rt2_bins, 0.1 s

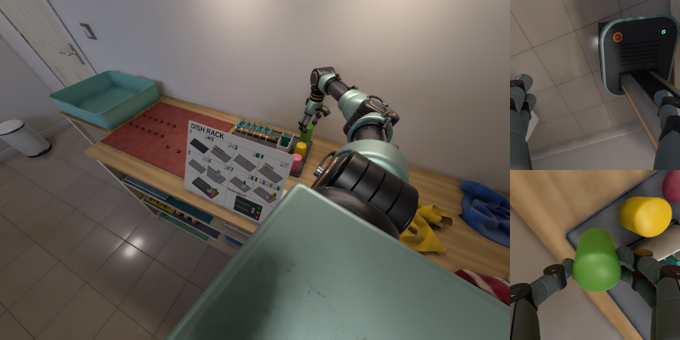R 342 -765 989, -1 0 -100, 26 97 -1, 42, tips 0 -29 145, 12 29 147, -12 30 147. L 145 259 788, -5 -4 -100, -16 -99 4, 126, tips 0 75 145, 12 -74 147, -12 -74 147. Base. Head -50 51. Camera 98 -60 1522, 40 -48 -78, -77 -64 0

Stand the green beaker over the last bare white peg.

0 128 128 118 128 128 128 201 128 128 128 128 128 128 128 128 128 128 128 128 128 128 128 0 128 128 128 128 128 128 128 128 128 128 128 128 128 128
